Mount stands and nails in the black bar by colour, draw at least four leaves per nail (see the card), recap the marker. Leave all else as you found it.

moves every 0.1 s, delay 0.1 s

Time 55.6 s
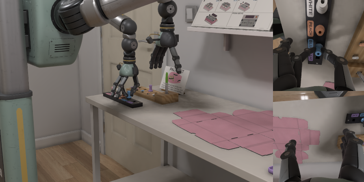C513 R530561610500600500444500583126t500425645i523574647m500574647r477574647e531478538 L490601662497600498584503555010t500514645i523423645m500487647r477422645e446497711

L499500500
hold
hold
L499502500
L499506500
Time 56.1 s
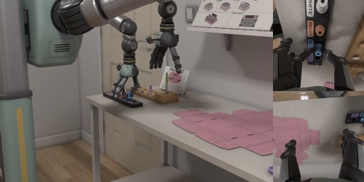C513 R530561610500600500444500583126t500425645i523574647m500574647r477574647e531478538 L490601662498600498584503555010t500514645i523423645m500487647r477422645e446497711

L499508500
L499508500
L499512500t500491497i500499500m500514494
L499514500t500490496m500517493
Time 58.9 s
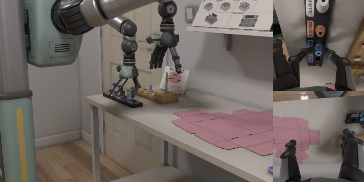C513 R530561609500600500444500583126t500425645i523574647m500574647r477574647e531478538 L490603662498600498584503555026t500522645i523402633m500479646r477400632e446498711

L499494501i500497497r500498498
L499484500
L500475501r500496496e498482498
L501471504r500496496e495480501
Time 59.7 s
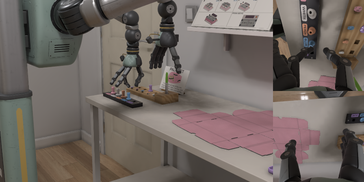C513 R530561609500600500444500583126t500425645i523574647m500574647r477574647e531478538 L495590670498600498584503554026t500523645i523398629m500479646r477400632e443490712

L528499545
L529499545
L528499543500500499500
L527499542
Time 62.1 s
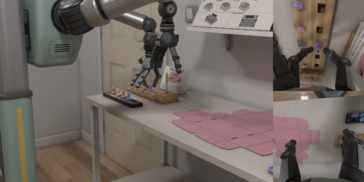C513 R530561610500600500444500583126t500425645i523574647m500574647r477574647e531478538 L517599702500600499584500555026t500523645i523398629m500479646r477400632e449498708

Lt500496500m500505500r500497497
L499501500t500496500m500505500
L499501500t500496500m500505500
Lt500496500m500505500
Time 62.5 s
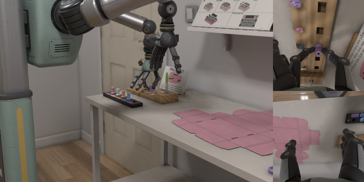C513 R530561610500600500444500583126t500425645i523574647m500574647r477574647e531478538 L517602702500600499584500555017t500518645i523398629m500484646r477401632e449499708

Lt500496500m500505500
Lt500498499m500505498
Lt500492497i500501502m500514494r500499499
Lt500486493i500504503m500522488r500502502
Lt500484493i500506505m500523488r500505504
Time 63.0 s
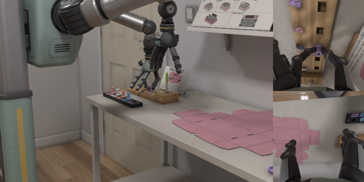C513 R530561610500600500444500583126t500425645i523574647m500574647r477574647e531478538 L517602701500600499584500554011t500516645i523398629m500487647r477401633e449499708

L499493500t500484493i500506505m500523488r500506504
L499486500t500489496i500506505m500516493r500506504
L499479499t500493498i500507505m500510496r500506504e500487498
L498475497i500507505r500507504e499483498
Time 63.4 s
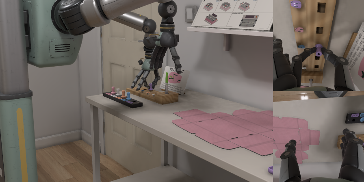C513 R530561610499600500444500583126t500425645i523574647m500574647r477574647e531478538 L517601702500600499584500555009t500515644i523403634m500489646r477408637e449498708

L494474489t500492497i500507504m500512495r500507504
L489479478t500490496i500507504m500514494
L484487465t500488495i500507504m500517492r500505503
L480495456t500487494i500507504m500519491r500504502
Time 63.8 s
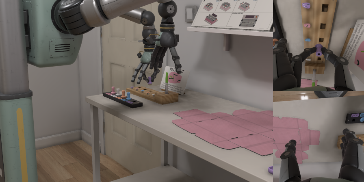C513 R530561610499600500444500583126t500425645i523574647m500574647r477574647e531478538 L515590697500600499584500554010t500515645i523413640m500488646r477416642e446491709

L479499451t500486494i500507503m500521490
L479500450t500484493i500506503m500524488
L479500450t500489496m500517493r500502501
L479499451t500494498m500510496r500503501e509498490
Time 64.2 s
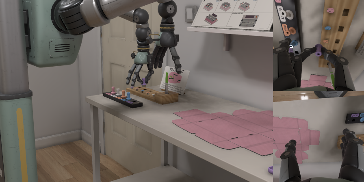C513 R530561610500600500444500583126t500425645i523574647m500574647r477574647e531478538 L507589677500600500584500554009t500514644i523421644m500488646r477420644e446490709

L479499451r500502501e511490485
L480501455r500502500e512491483
L486511469e511504488
L492521484e510514492
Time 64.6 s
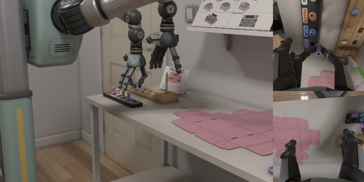C513 R530561609499600500444500583126t500425645i523574647m500574647r477574647e531478538 L498589656500600500584500554010t500515645i523423645m500488646r477422645e450487704

L496523495
L498517500
L499508500
hold
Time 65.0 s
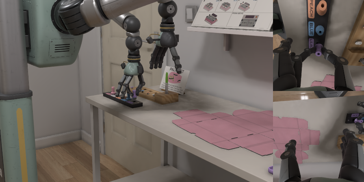C513 R530561610499600500444500583126t500425645i523574647m500574647r477574647e531478538 L496597652500600500584501555010t500515645i523423645m500488646r477423645e453492702

hold
hold
L499500500499500501500
L499501500498500501500
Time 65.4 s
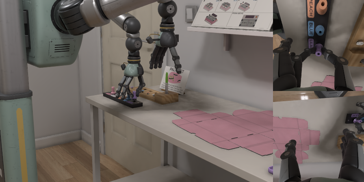C513 R530561609500600500444500583126t500425645i523574647m500574647r477574647e531478538 L496599651500600499584500554010t500515645i523423645m500488646r477423645e453493701

L499502500
L498502501
L498503500
L499503500
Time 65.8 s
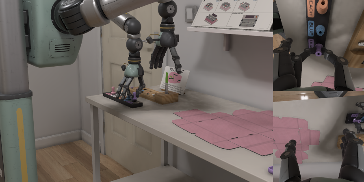C513 R530561610500600500444500583126t500425645i523574647m500574647r477574647e531478538 L496600651499600498584502554010t500515645i523423645m500488646r477423645e453494702

L499502500
hold
hold
hold
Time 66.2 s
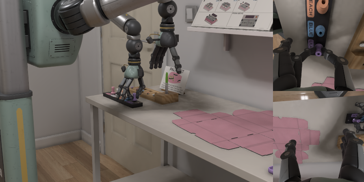C513 R530561609500600500444500583126t500425645i523574647m500574647r477574647e531478538 L496601651499600498584502554010t500515645i523423645m500488646r477423645e453495702

L499503500
L499506500
L499508500
L499508500
L499510500t500492497m500513495r500499500
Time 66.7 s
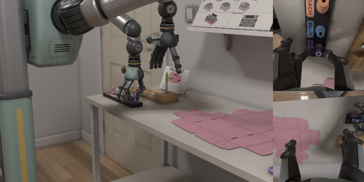C513 R530561609500600500444500583126t500425645i523574647m500574647r477574647e531478538 L496603651499600498584502555010t500515644i523423645m500488646r477423645e453496702

L499512500t500490496m500516494
L499513500t500489496m500519493
L499511500t500488495m500521492
L499506500t500485494m500523491
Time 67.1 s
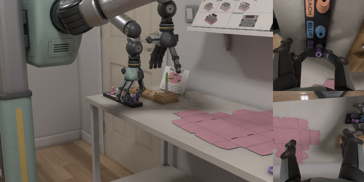C513 R530561609500600500444500583126t500425645i523574647m500574647r477574647e531478538 L496603651499600498584502555009t500515644i523423645m500488644r477422645e454497701

L499502500m500524490
L499497499
L498494499
L498494500
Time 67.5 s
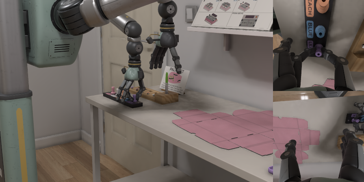C513 R530561610499600500444500583126t500425645i523574647m500574647r477574647e531478538 L496603651498600498584503554008t500514644i523423645m500489645r477422645e454497701

L499495500
hold
hold
Lt500487495m500518492
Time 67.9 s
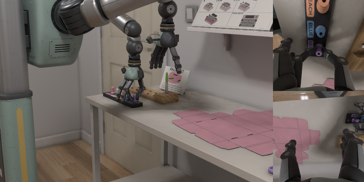C513 R530561609499600500444500583126t500425645i523574647m500574647r477574647e531478538 L496603651499600498584502554009t500515645i523423645m500489646r477422645e453496702

L499497500t500496498m500506497
L499498500t500501500m500500499
Lm500500499
Lt500501500m500500499
Lt500501500m500499500
Lt500503500m500498500
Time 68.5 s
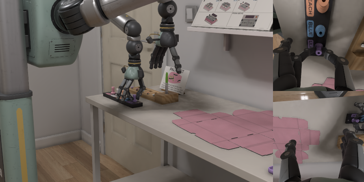C513 R530561609500600500444500583126t500425645i523574647m500574647r477574647e531478538 L496602651499600498584502554013t500517645i523423645m500487646r477422645e453496702

Lt500507500i500492496m500492500r500492496
Lt500506500i500485492r500484491
L498500501t500504500i500481488r500484490
Li500486490r500485490
Li500489492
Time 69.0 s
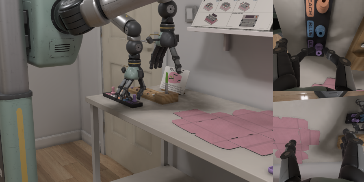C513 R530561609500600500444500583126t500425645i523574647m500574647r477574647e531478538 L496602651499600498584502554025t500522645i523413640m500480646r477412639e453496702

Li500493495r500493495
Li500496497r500497497
L499495500r500498498
L499488500i500499499
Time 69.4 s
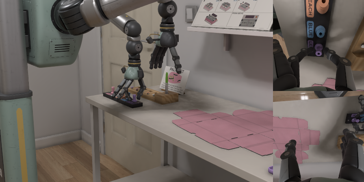C513 R530561609500600500444500583126t500425645i523574647m500574647r477574647e531478538 L496602651499600498584502554027t500523645i523398630m500479646r477399630e453496702

L498482500
L498478500
L499478500
L499482500e497487500
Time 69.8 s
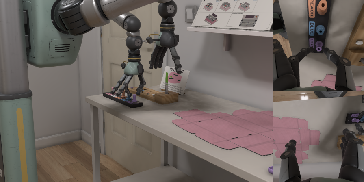C513 R530561609499600500444500583126t500425645i523574647m500574647r477574647e531478538 L496596651499600498584502554027t500523645i523398630m500479646r477400632e452492703

L499488500
hold
hold
hold
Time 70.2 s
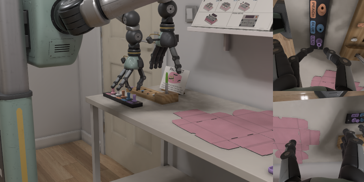C513 R530561609499600500444500583126t500425645i523574647m500574647r477574647e531478538 L496590651499600498584502554027t500523645i523399630m500479646r477400632e451488702

Lt500503501m500498502
Lt500515504m500485504
Lt500531505m500466504
Lt500543501m500456500
Lt500540496m500462496
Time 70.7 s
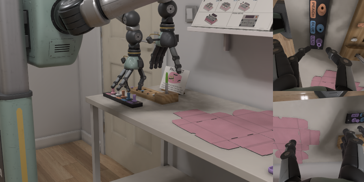C513 R530561609500600500444500583126t500425645i523574647m500574647r477574647e531478538 L496591651499600498584502554043t500530648i523399630m500470649r477400632e451488702

Lr500496496
Lt500515495
Lr500497497
Lt500503499
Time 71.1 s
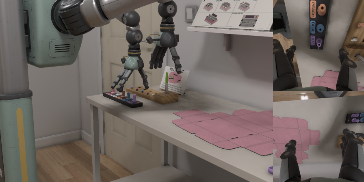C513 R530561609500600500444500583126t500425645i523574647m500574647r477574647e531478538 L496591651499600498584502554126t500572646i523399630m500427647r477400632e451488702

L498499505500497500500t500498500m500503500
L498500512499492500500t500494500m500507500
L498501520499486500500t500491500m500510500
L497501528499480500500t500490500m500510500
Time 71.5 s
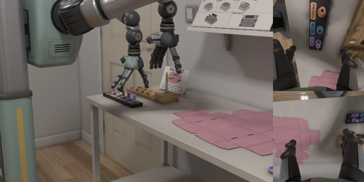C513 R530561609499600500444499583126t500425645i523574647m500574647r477574647e531478538 L496591654499600497581503559125t500572645i523399630m500430647r477401632e450489704

L496501533499477501500t500491499m500510499
L496501534498476501500t500492499m500510499
L497501535498475500500t500494500m500510500
L497501535499475500500t500494500m500511500
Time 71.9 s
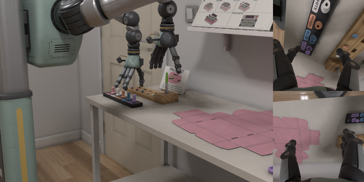C513 R530561610500600500444500583126t500425645i523574647m500574647r477574647e531478538 L495591667499600495557505582100t500561645i523399630m500444646r477401632e442491713

L496501535499476501500t500493500m500511498
L496501535499475501500t500492499m500512493e482503514
L497501534499475500500t500491500m500511489
L497501535499476500500t500491499m500510486
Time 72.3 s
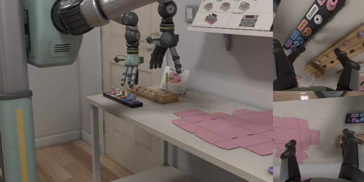C513 R530561610500600500444500583126t500425645i523574647m500574647r477574647e531478538 L494592682500600493523507597079t500554645i523399630m500458644r477401632e434494720

L496501535498475501500t500491496m500510490
L497501535498475501500t500491493m500510495
L497501535499475500500t500491490m500510499
L497501535499475500500t500491487m500511500
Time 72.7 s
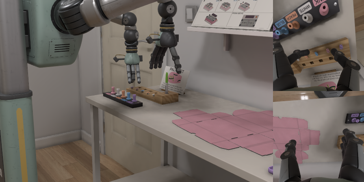C513 R530561610500600500444500583126t500425645i523574647m500574647r477574647e531478538 L494593698502600490485510598055t500543642i523399630m500471631r477401632e426496726

L497503533499477500500t500490490m500505500
L497507531499478501500t500491494m500505500
L498512522499484500500t500493498e498507501
L498517510500492500500t500494500
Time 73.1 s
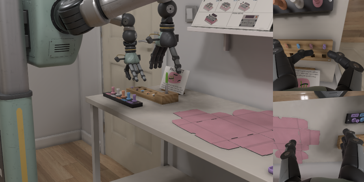C513 R530561610500600500444500583126t500425645i523574647m500574647r477574647e531478538 L493595712505599490452511587034t500531629i523399630m500480631r477401632e420500729

L499515502t500494501
Lt500494501
Lt500495500
Lt500495500
